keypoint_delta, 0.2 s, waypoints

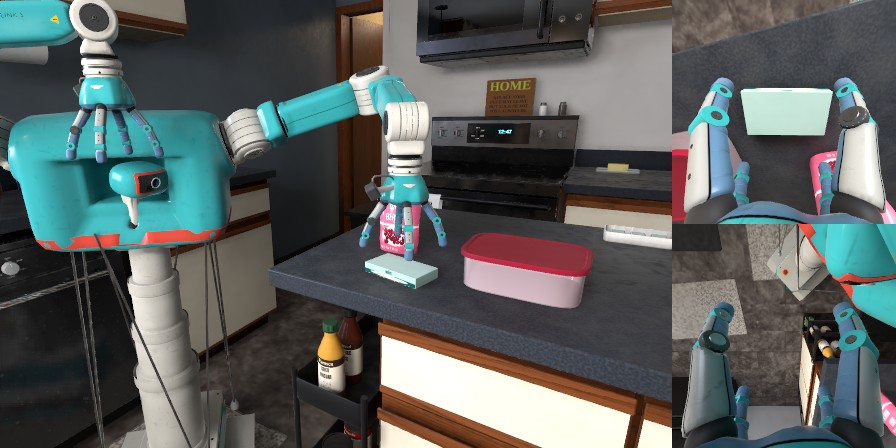R -398 61 725, -1 100 0, 98 1 19, 126, tips 0 -73 123, 72 0 123, 0 72 123, -72 0 123. L 119 232 702, 0 100 -1, -100 0 2, 126, tips 0 73 123, 73 0 123, 0 -73 123, -73 0 123. Camera 299, -1 27 96, 100 2 0

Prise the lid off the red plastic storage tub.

R500500500500500500500500500 L499506500501499501501499501
